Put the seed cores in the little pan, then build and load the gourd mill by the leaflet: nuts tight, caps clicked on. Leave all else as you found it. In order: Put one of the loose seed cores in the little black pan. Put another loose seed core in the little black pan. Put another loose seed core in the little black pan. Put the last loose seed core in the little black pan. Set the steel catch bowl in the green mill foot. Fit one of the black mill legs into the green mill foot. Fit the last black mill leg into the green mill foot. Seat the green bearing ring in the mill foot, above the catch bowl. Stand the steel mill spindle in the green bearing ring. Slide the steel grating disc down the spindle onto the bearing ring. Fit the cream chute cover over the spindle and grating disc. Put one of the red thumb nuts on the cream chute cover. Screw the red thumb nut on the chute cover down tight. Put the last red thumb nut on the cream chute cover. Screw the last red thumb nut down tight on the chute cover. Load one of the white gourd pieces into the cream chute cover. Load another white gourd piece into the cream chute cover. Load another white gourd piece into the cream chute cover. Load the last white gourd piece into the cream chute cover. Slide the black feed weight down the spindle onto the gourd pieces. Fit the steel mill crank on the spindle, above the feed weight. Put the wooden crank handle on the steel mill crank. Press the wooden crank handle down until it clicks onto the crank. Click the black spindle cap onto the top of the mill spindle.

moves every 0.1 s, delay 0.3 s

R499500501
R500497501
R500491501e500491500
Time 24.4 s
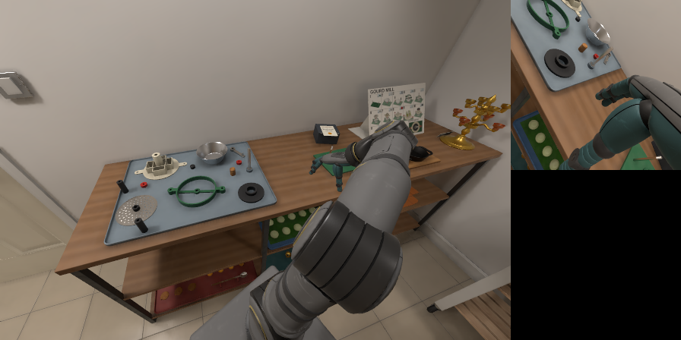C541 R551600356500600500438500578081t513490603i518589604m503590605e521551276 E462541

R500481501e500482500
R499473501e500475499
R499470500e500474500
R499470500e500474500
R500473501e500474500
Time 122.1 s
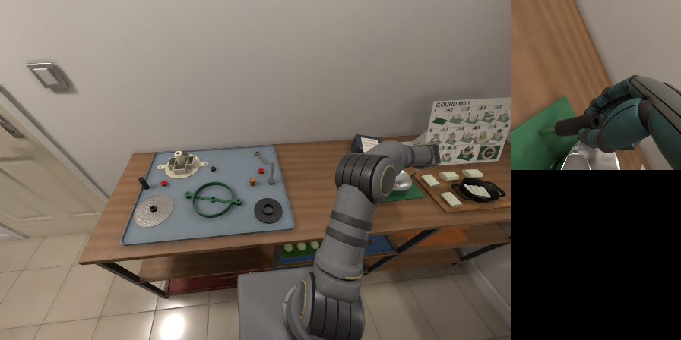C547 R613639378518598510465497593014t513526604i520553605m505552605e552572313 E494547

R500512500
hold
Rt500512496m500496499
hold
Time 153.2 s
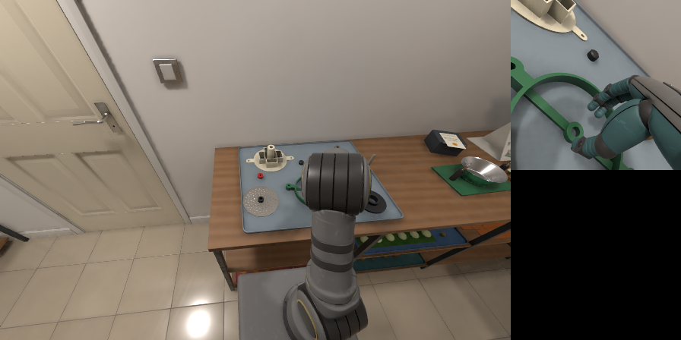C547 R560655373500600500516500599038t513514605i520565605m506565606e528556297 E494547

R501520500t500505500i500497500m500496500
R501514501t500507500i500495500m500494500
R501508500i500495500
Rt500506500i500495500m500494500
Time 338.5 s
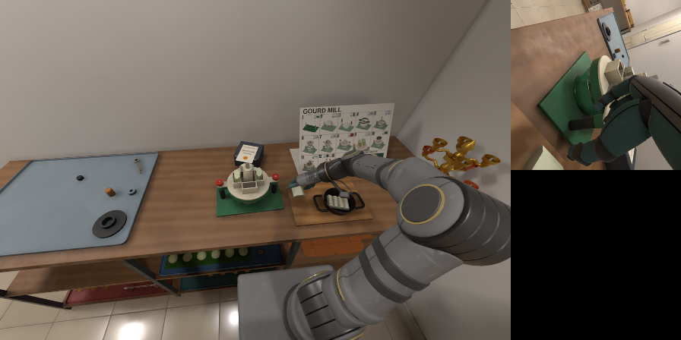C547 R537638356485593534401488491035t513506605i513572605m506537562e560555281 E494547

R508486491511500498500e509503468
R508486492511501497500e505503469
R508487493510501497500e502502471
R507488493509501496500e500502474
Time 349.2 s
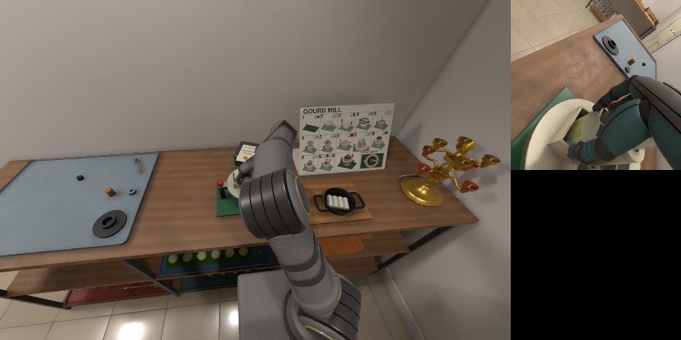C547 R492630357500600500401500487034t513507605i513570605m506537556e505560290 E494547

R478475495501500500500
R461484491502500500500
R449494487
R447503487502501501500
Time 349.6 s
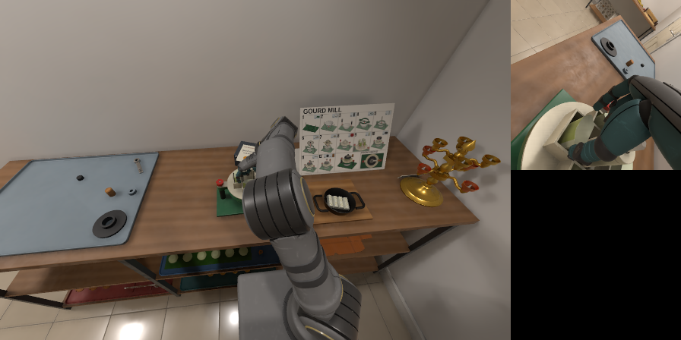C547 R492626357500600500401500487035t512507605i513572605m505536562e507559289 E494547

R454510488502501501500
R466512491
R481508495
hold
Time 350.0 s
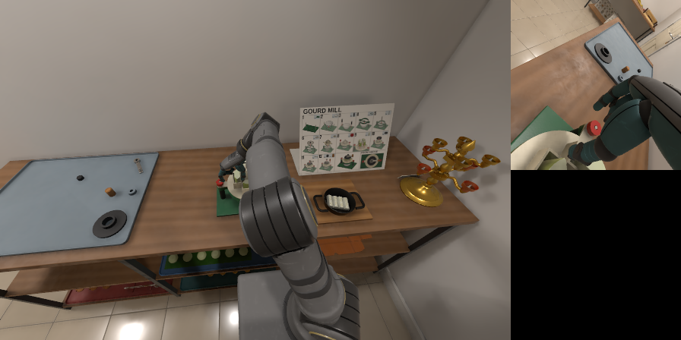C547 R477622353500600502401500487035t512507605i513572605m505537562e505558283 E494547

hold
hold
hold
B500505500
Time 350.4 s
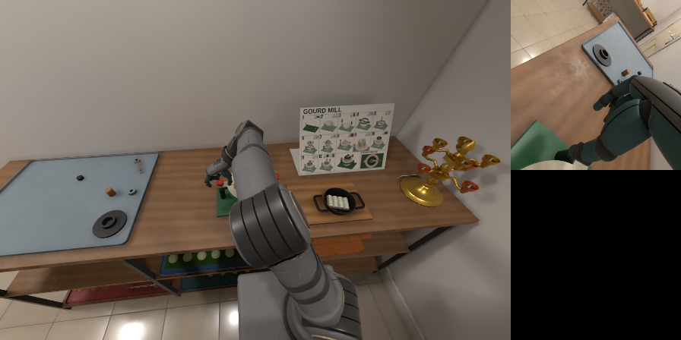C547 R467625351500600503401500488035t512507605i513572605m505537562e503558281 E494547

B500516500
B500530500
B500543500
B501553500
B501560500
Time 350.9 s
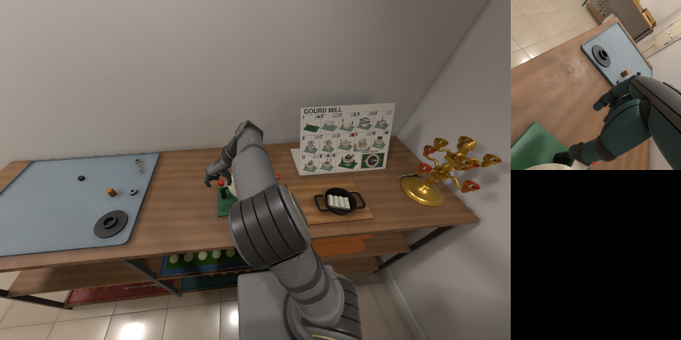C547 R467625351499600503401500488035t512507605i513572605m505537562e502558281 E494547

B501564500
B500564500
B500562500
B500557500
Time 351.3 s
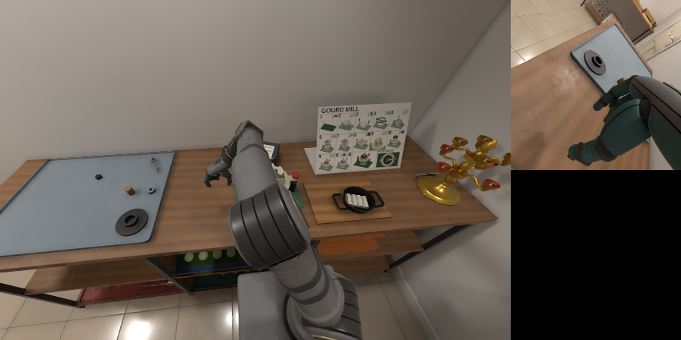C547 R467625351499600503401500488035t512507605i513572605m505537562e503558281 E494547

B500549500
B500537500
B500524500
hold
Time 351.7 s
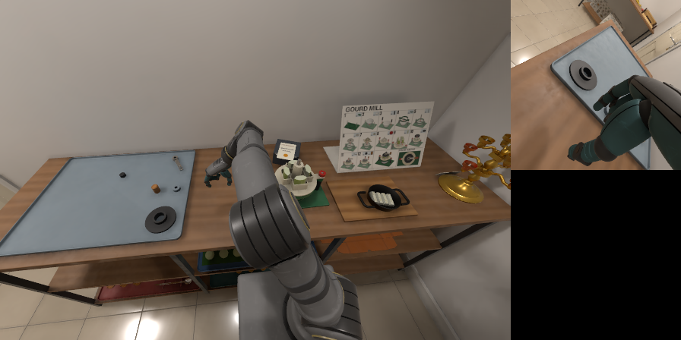C547 R468625351500600503401500488035t512507605i513572605m505537562e503558281 E494547

hold
hold
hold
hold
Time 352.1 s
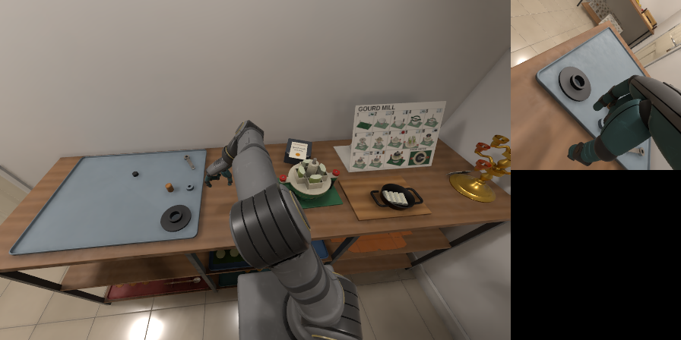C547 R468625351500600503401500488035t512507605i513572605m505537562e504558281 E494547

Rt500499500i500501500m500500501
Rt500496500i502505501m500501510
Rt500490500i504512500m499512529
Rt500486499i506514499m500531539
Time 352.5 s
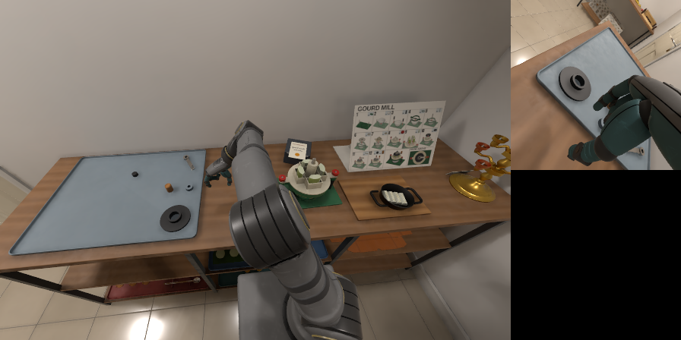C547 R467625351500600503401500488035t512507605i513572605m505537562e503558281 E494547

Rt500487498i505510498m501549532
Ri504507498m501539515
Ri502503499m501524502
Ri501502500m500511500
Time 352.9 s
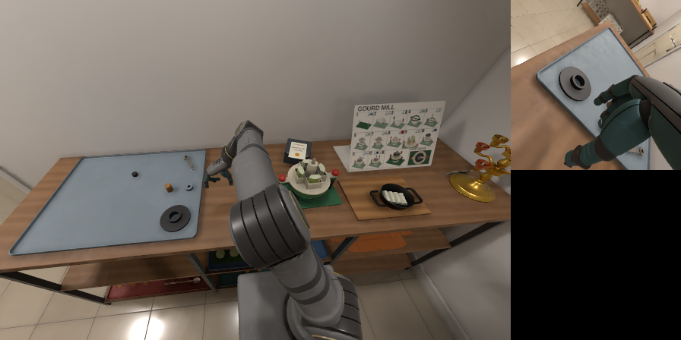C547 R467625351500600503401500488054t512498605i516583606m504546590e503558281 E494547

hold
hold
Rm500501500
hold
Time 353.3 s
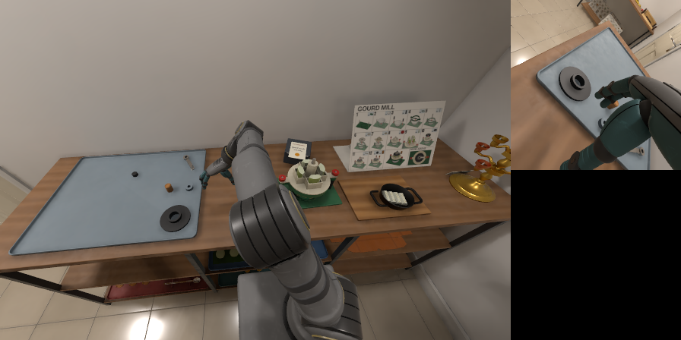C547 R467625351499600503401500488081t512490603i520589604m505586605e503558281 E494547

hold
R501498501t500508502i500497501m500497500
Rt500510502i500492501m500492500
Ri500489501m500489500
R501499500t500505500i500495500m500490500
R501499500t500503500i500496500m500496500
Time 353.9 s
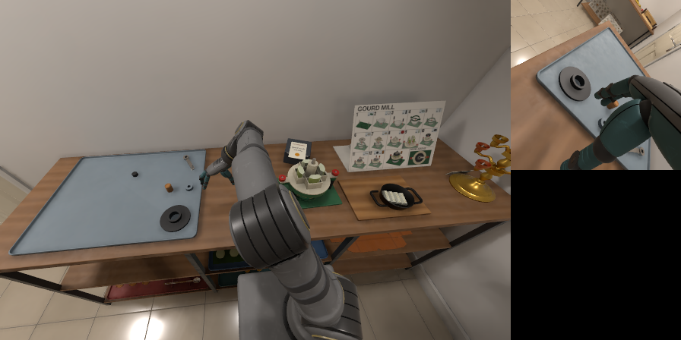C547 R467625351500600503401500488081t512493604i520588605m505588606e503558281 E494547

Rt500501500i501500500m501500500
Rt500504500i500497500m500498499
Rt500501500i500498500m500498500
R501498500t500502500i500499500
R499494499501500500500t500506500i500497500m500497500
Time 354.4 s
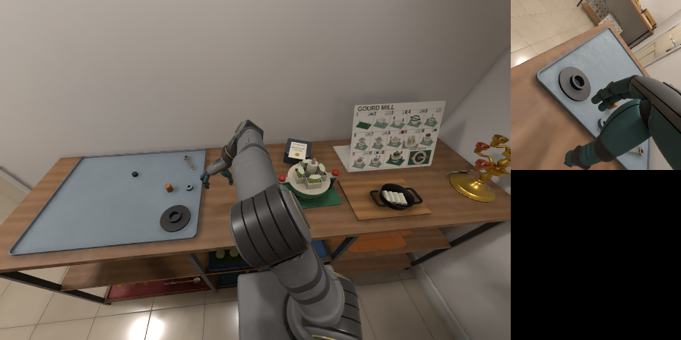C547 R467625351500600503401500488063t512502605i520578606m505577605e503558281 E494547

R497488498503499500500t500499500i500499500m500501500
R494480497505499499500t500499500m500501500
R493473495507499499500i500501500
R491467494508499500500
R491462493509500501500
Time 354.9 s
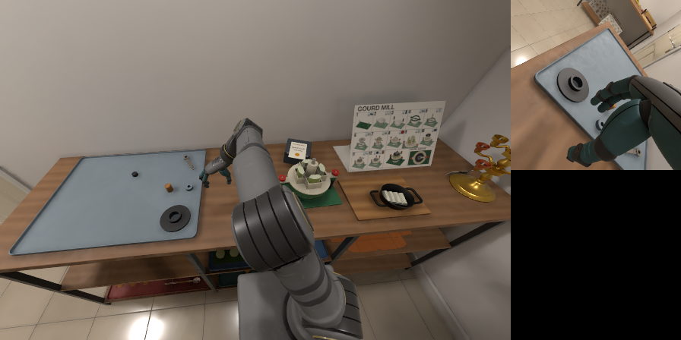C547 R467622350500600505401500487059t512504605i520576606m505576605e504558280 E494547

R491459493510500503500
R491456493510501504500
R493456495509501506500e537488491
R494459498508502507500e541490498
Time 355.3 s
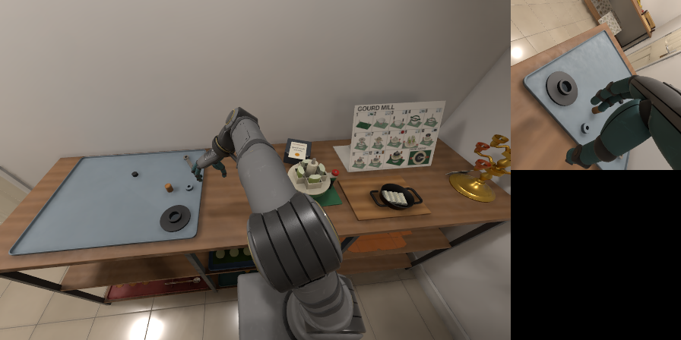C547 R463611348500599515401502487061t512503605i520576606m505577605e509554274 E494547

R495464501506503508500e543492506
R495472505503504508500e541496514
R493482510501504509500e537499523
R490495514498504508500e532504531
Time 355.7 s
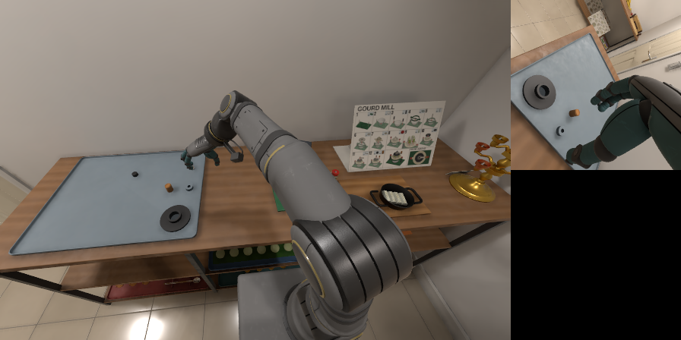C547 R460596347493596526401496488061t512503605i520576606m505577605e521550270 E494547

R484509516496503507500e524508539
R478523517494503505500
R471536515493503503500
R465547510492502501500
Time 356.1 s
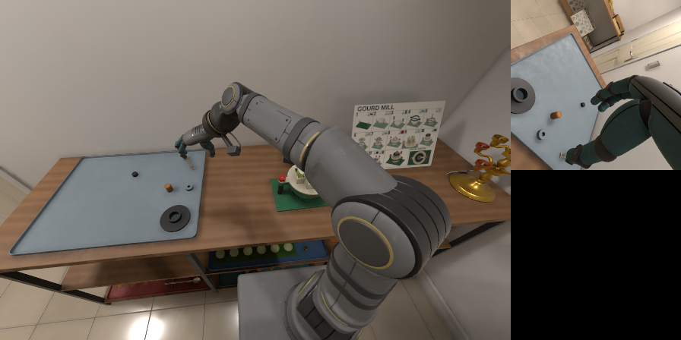C547 R457590350485595528401487493061t512503605i520576606m505577605e534549277 E494547

R460557504493501498500
R458564497493499496500
R457568490495498495500
R459570484496497494500
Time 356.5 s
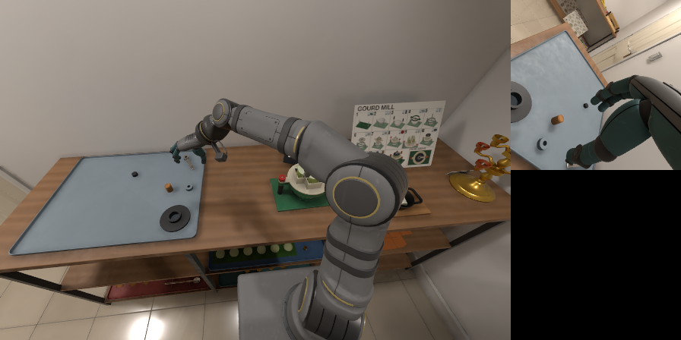C547 R447603355483597519401483498061t512503605i520576606m505577605e537554293 E494547

R463568479497497494500
R468563476498496493500
R473555475499496494500e471521514
R478547477500496494500
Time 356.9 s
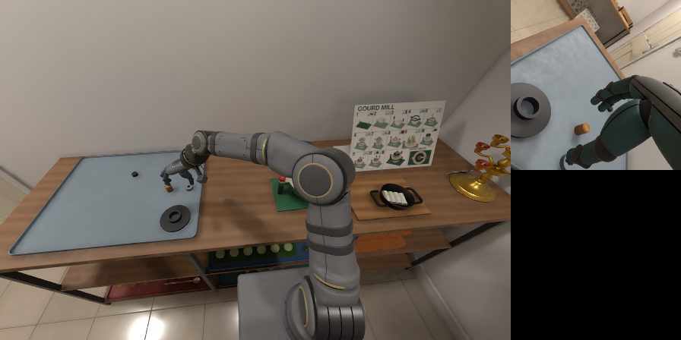C547 R433627351490599512401490496061t512503605i520576606m505577605e528562306 E494547

R484538480500497496500
R489528485500497497500
R494517490
R498507496500499499500
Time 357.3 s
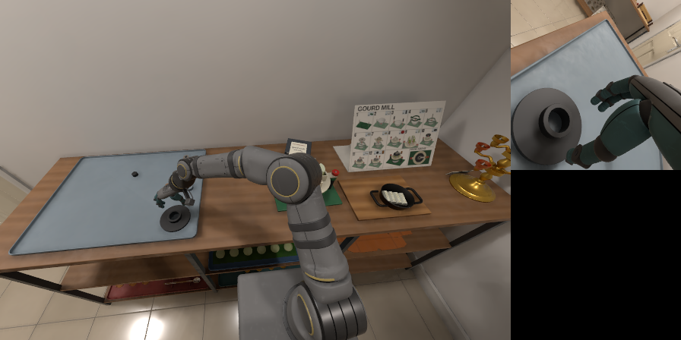C547 R423647343497599510400498492061t512503605i520576606m505577605e517570311 E494547

hold
R501499500
hold
hold
